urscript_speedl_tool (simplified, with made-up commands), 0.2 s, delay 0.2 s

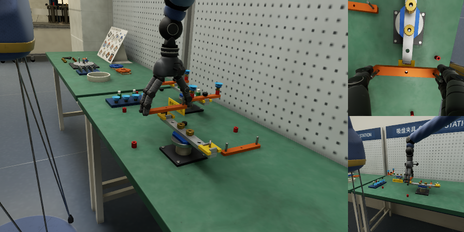R -5 318 869, 1 100 0, -86 1 -50, 152, tips 0 -93 176, 15 89 178, -15 89 178. Base. Camera 446, 2 38 92, 100 -6 0

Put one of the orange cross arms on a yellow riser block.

speedl(in_tool([-0.003, -0.002, 0.017, 0.00, 0.00, 0.00]), a=5)
rq_move(13)
set_thumb([0.000, 0.000, 0.000])
set_index([0.000, -0.005, 0.002])
set_middle([0.000, 0.005, 0.000])
set_base([0.000, 0.000, 0.00])
